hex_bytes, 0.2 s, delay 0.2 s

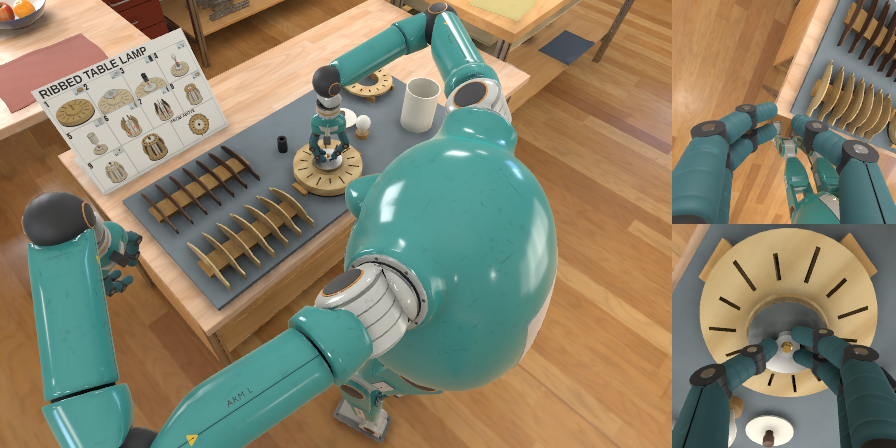R 2 868 863, 2 100 -1, -100 2 -1, 13, tips 0 -14 145, 12 15 146, -12 16 146. L -342 658 375, -9 96 28, 41 -22 89, 12, tips 0 15 146, 12 -14 147, -12 -14 147. Base. Camera 953, 2 81 59, 100 -2 0

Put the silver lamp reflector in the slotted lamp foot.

7FF80280B800800800E3680079C82180084E81980085B81A800800800800800800E74800800800800800800800800800800800800
